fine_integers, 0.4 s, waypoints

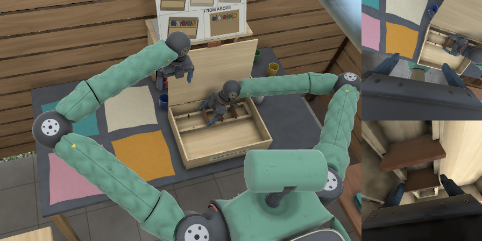R 654 -93 55, 2 49 -87, -100 5 0, 92. L 633 100 405, 0 0 -100, 0 -100 0, 110. Base. Camera -169 453 1450, 50 -25 -83, -35 -93 7
65447,-9336,5528,-18725,19801,4994,9168,63341,10017,40469,-31406,-14,28,11000,0,0,0

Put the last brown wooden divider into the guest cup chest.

65495,-9649,7709,-18700,19775,5011,9169,63355,9960,40456,-31404,-16,27,11000,26,-27,1
